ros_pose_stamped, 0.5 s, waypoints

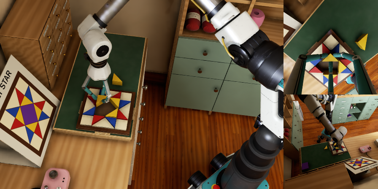R 408 -546 76, 0 0 -100, -87 50 0, 22, tips 0 -18 199, 14 8 199, -15 9 199. Base. Camera 855 156 1165, -43 -44 -79, -77 63 6
pose: {position: {x: 0.4079, y: -0.5461, z: 0.0757}, orientation: {x: -0.502, y: 0.865, z: 0.002, w: 0.002}}
gripper: {position: 0.0219}
thumb: {thumb_x: 0.0000, thumb_y: -0.0177, thumb_z: 0.1986}
index: {index_x: 0.0144, index_y: 0.0081, index_z: 0.1990}
middle: {middle_x: -0.0154, middle_y: 0.0089, middle_z: 0.1990}
base: {forward: 0.0000, left: 0.0000, turn_left: 0.000}

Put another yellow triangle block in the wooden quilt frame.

pose: {position: {x: 0.4076, y: -0.5483, z: 0.0713}, orientation: {x: -0.499, y: 0.867, z: -0.002, w: 0.002}}
gripper: {position: 0.0074}
thumb: {thumb_x: 0.0000, thumb_y: -0.0187, thumb_z: 0.1986}
index: {index_x: 0.0144, index_y: 0.0081, index_z: 0.2000}
middle: {middle_x: -0.0154, middle_y: 0.0089, middle_z: 0.2000}
base: {forward: 0.0000, left: 0.0002, turn_left: 0.000}
